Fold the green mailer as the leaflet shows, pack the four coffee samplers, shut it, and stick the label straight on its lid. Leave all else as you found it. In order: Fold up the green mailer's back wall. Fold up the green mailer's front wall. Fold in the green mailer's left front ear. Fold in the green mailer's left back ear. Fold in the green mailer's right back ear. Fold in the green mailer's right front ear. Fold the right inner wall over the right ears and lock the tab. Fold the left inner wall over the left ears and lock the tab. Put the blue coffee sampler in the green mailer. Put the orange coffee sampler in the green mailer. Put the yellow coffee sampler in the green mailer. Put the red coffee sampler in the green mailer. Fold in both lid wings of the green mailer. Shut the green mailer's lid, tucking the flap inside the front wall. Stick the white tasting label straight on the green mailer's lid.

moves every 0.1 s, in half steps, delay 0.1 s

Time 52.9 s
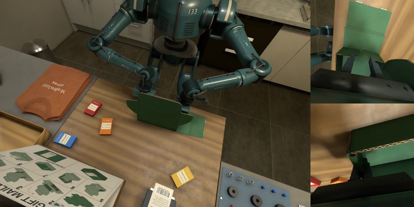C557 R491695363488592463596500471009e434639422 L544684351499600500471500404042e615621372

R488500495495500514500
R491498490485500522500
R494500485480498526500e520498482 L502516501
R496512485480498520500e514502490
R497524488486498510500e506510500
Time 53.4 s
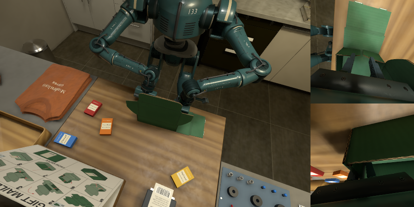C557 R489695361474584453595513471019e437639419 L544684351499600500471500404042e615621372

R498528494492498502500e503512503
R498534499498500501500
R496534501
R496532499500500500505 L504510501502498499460
R496526499498500499500 L510484499502488499460
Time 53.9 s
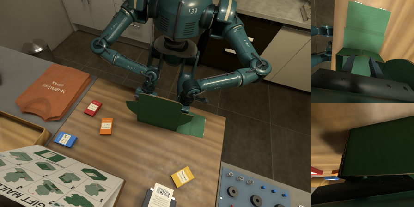C557 R489697360473582450595513471024e438639419 L544684351499600499472499404038e615621372

R495518497495500495500 L519454495502474499462e517474502
R495512497 L534458489500452500500e533474508
R493508498 L548484486500430500500e538490513
R495508497 L554500484502422499500e541498516
L556504485500420500500
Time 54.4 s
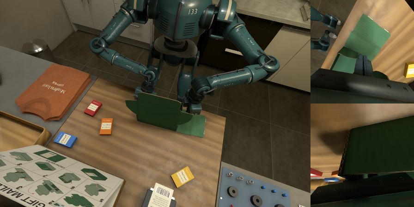C557 R489696360475583449595511471024e436639420 L553677349500600500515500401000e622617373

L560510482500420500500
L567520479501420502500
R498510499 L576534474500422500500
L583546470500424500500
L581560471500430500500e539514529
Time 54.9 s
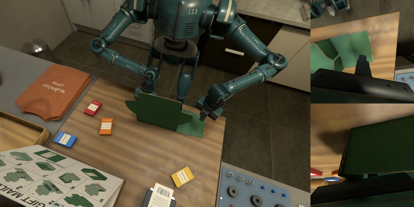C557 R489696360475582449595511471024e436639420 L572683343500600500579500439000e635619380

L570568474500440500500e526514522
L537568484500464500500e506518509
L501560498
L477538506
L469514508
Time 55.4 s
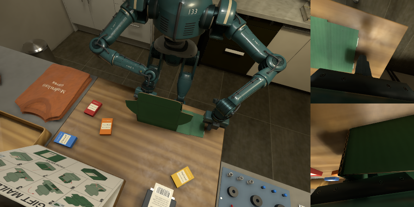C557 R489696360475582449595511471024e436639420 L583699339500600500596500471000e639624384

L475504507
hold
L492504502
hold
L492502502
L491494498501500504500
L488482495502500508500
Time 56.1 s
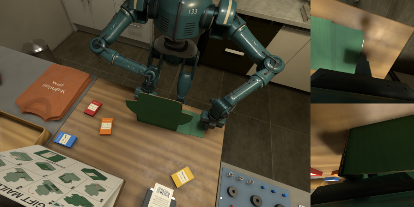C557 R489696360475582449595511471024e436639420 L580700340500600500596500471000e637625383

L491468496507502521500
L490462501511502536500
L486462504516500552500
L481462507520502563500
L473464509521502567500
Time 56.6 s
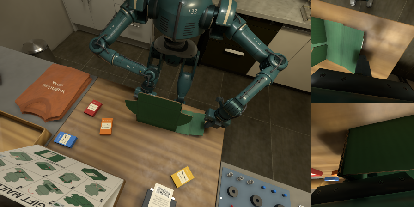C557 R489696360475582449595511471024e436639420 L577692340474596508592527473000e643624387

L469466508519500563540
L473474507513500548540
L481486505508500529540e501508504
L490494501505500513540
L496500499503500503533
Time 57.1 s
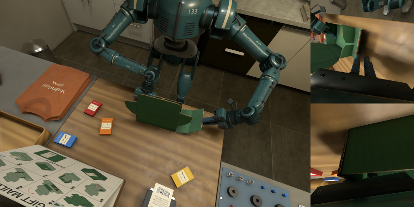C557 R489696360475582449595511471024e436639420 L571684342432571520568571479017e647629392

hold
hold
hold
hold
L471506509503500512513
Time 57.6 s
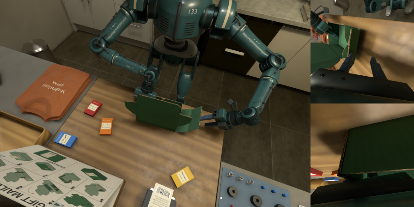C557 R489696360475582449595511471024e436639420 L571684341431569521567572480050e647629392

L446514516506500523500
L446520514509500529500
L455520512510500530500
L464520511507500525500
L468518510504500515500
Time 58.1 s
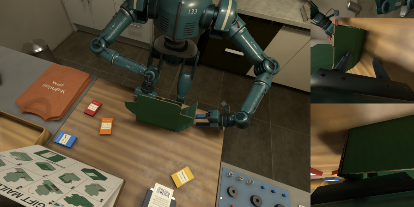C557 R489696360475582449595511471024e436639420 L560687345418552525550585485063e643637392

L471506508500498506500
L474492505496492499493
L474482503493484496500
L472478503489482499500
L480486503492488500500
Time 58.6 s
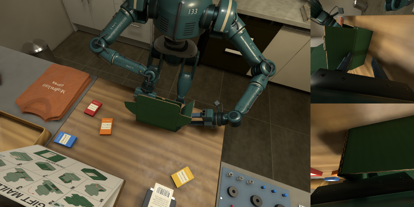C557 R489696360475582449595511471024e436639420 L553687346414547518546588487056e643639393

L490496503
L494500502
hold
L500500500
L523500494503506497500e503488497
L552500484505510497500e502486493
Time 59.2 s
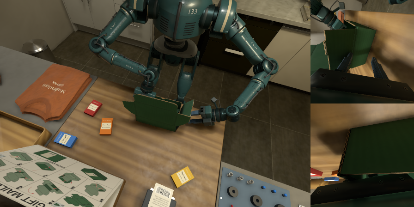C557 R488696360475582449595511472024e436639420 L551685347413548512546588486056e645638395

L565498479505512497500
L569496478507512496500
L573488477505510497500
L570472476503508497500
L554436478
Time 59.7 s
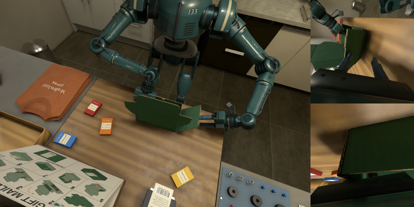C557 R489696360475582449595511471024e436639420 L568683342416549523547587486056e645635393

L525406483
L471412491e501466487
L421438498
L399482499
L398518496
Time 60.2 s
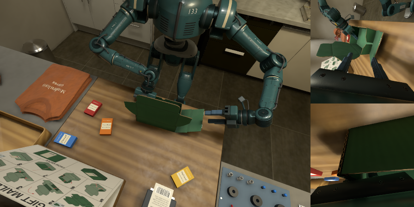C557 R489696360475582449595511471024e436639420 L564663338417550525548587486056e643629389

L425526480500500500500
L456516466
L474504457
L480500454
L482500455
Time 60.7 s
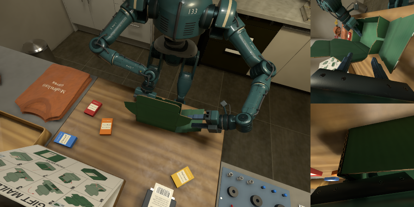C557 R489696360475582449595511471024e436639420 L549667332417550525548587486056e632632382

L486502460
L492500475
L498500494e499492496
L510502524
L522502552
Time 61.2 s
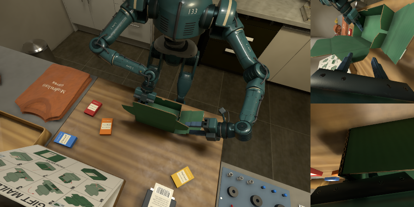C557 R489696359475582449595511471025e436639420 L546667324417550525548587486056e624631377

L533496562
L540490558
L546482542
L547476523
L530484511
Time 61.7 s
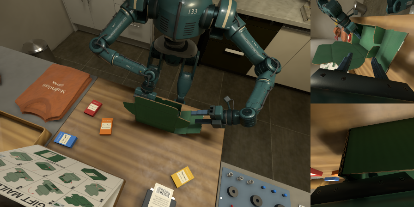C557 R489696359475582449595511471025e436639420 L556665338417550524548587486056e641630388

hold
L499500498
hold
hold
hold
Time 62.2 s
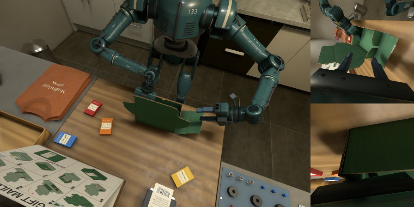C557 R489696360475582449595511471025e436639420 L559662340417550525548587486056e644629390

L450492492500504500460e471498475
L405486483500506500460e437500450
L399488470499506498460
L421494459500504500460
L448500450500500500466
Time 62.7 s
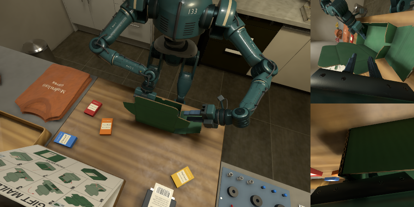C557 R489696359475582449595511471025e436639420 L540660334418550529547587484025e628630379

L470506448
L481510449500500500500
L484516453
L487520458
L491522467
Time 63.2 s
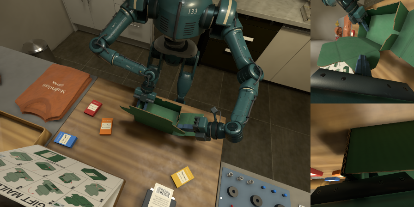C557 R489696359475582449595511470026e436639420 L534662322418550529547587484000e613630373

L493516481
L496508491
hold
L501500502
L507486521
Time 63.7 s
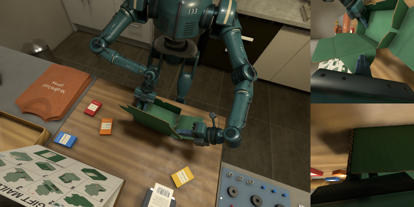C557 R489696359474582449595511470025e436639420 L533665318418550529547587484000e606629371

L517474543e577498517
L536478561e599498530
L555490570500500500540e606498543
L583498559501500502540
L604502541502500501540
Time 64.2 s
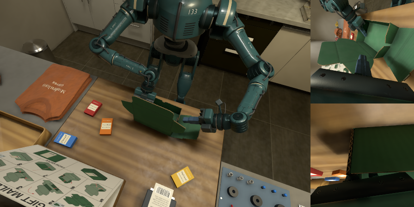C557 R489696359475582449595511470025e436639420 L543660333418550528547586483002e627629378

L599504524502500499540
L579506510500502500540
L544504503500502500500
L515502500
hold
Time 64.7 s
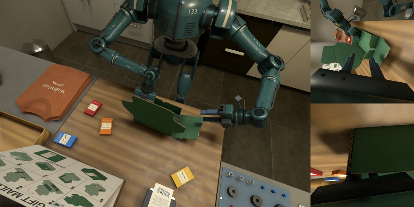C557 R489696359475582449595511471025e436639420 L563661338418550528547587484047e643628388

hold
L526526475499506498492
L551552452498510494500
L555566449498512492500
L550574454496512493500
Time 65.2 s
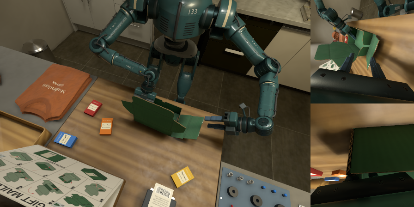C557 R489696359475582449595511471025e436639420 L571668331421552532549585481048e638630385

L533582469496508493500
L505592488498504492500
L479578507498500494500e476524496
L456542520e509514510
L450504523500500500500
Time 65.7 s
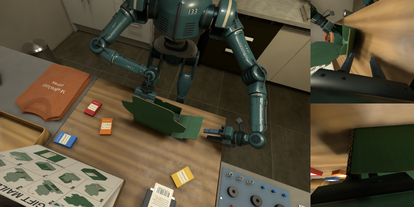C557 R489696359475582449595511471025e436639420 L573689327425557535552582477048e624636379

L454474520501500504500
L455460518502500506508
L452456521
L444458525498496501504
L433464528493490498500
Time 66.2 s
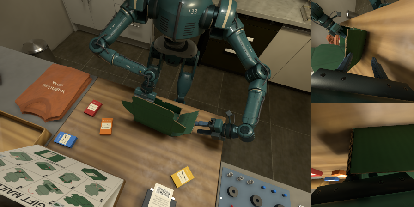C557 R489696359475582449595511471025e436639420 L559681334424555535550584477058e629636381

L430478526484484494500e533484514
L432492524477476491500e535480516
L438502522473472491496
L447512518468474490500
L457518511468476488500
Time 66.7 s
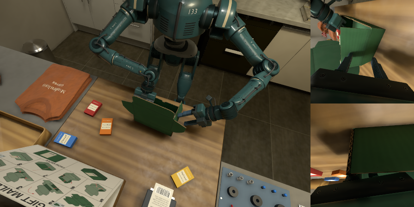C557 R489696359475582449595511471025e436639420 L541677341424565507561574473054e638632385

L472522503467476486500
L484522500466482482500
L493520498470488479500
L497514495479492483500
L501508496492496492497
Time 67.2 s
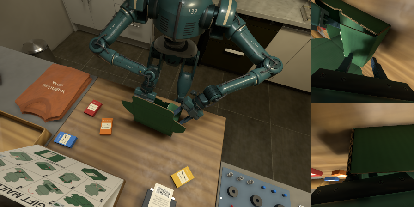C557 R489696359475582449595511471025e436639420 L535682342436573474576554464054e638628385

L501504496
hold
hold
hold
hold
L494516502488498476500
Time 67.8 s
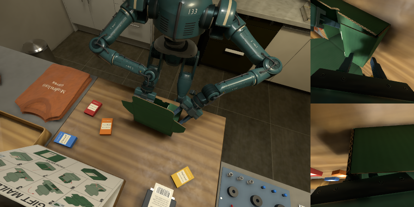C557 R489696359475582449595511471025e436639420 L535682342438573472577552464051e638628384

L489526505476498457497
L491532504480498456497
L498534501490500461500
L504536499497502464500
L506536498499502465493
